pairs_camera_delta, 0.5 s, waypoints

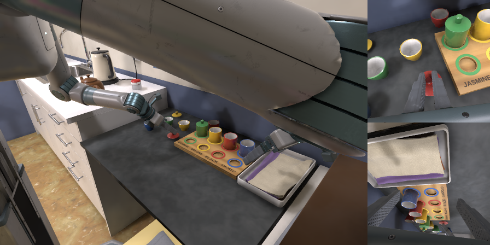R 261 103 697, -22 48 85, -90 23 -36, 128. L -52 41 1052, 58 47 67, 58 35 -74, 15. Base. Camera 1331, -4 -89 -45

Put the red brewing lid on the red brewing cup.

R: position x=+0 y=+0 z=+0 | L: position x=+32 y=-39 z=-59 rotation rx=+0.1 ry=+2.6 rz=+1.5 grip=-3 | base forward=+0 left=+0 turn_left=+0.0
